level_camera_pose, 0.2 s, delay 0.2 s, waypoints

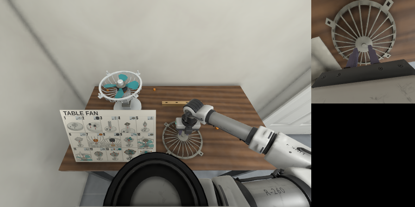R 154 628 293, 0 100 -1, 100 0 -1, 30. Base. Head 0 52. Camera 702, 0 78 62, 100 0 0
R539657323500600499600500499030 B500500500 E500500

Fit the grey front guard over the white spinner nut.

R539658322500600499600500499030 E499499
